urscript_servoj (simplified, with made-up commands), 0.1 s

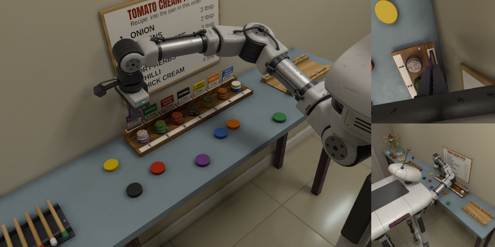R joints 9 111 -84 86 96 -94 168, 729 328 817, 26 0 -97, 97 1 26, 3. Torso joints 365. Base. Camera 16 618 1379, 65 -43 -63, -61 -79 -8
servoj([0.1524, 1.9385, -1.4681, 1.5026, 1.6767, -1.6436, 2.9295])
rq_move(247)
set_torso([0.365])
set_base([0.000, 0.000, 0.0000])

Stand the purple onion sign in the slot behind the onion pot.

servoj([0.1510, 1.9261, -1.4759, 1.4995, 1.6641, -1.6346, 2.9258])
rq_move(242)
